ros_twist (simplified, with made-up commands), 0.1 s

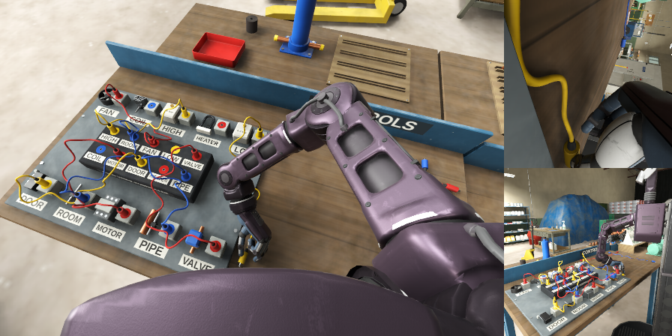R 191 5 16, -74 32 -60, -40 -92 0, 14, tips 8 20 104, 13 57 105, 6 36 62, -8 34 55, -18 32 50. Base. Head 0 62. Camera 116 -1 611, 47 0 -88, 0 -100 0

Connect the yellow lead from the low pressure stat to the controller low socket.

twist: {linear: {x: 0.000, y: 0.000, z: 0.000}, angular: {x: 0.00, y: 0.00, z: 0.00}}
gripper: {position: 0.012}
thumb: {thumb_x: 0.000, thumb_y: 0.000, thumb_z: 0.000}
index: {index_x: 0.000, index_y: 0.000, index_z: 0.000}
middle: {middle_x: 0.000, middle_y: 0.000, middle_z: 0.000}
ring: {ring_x: 0.000, ring_y: 0.000, ring_z: 0.000}
little: {little_x: 0.000, little_y: 0.000, little_z: 0.000}
cmd_vel: {linear: {x: 0.000, y: 0.000}, angular: {z: 0.00}}
head: {pan: 0.00, tilt: 0.00}
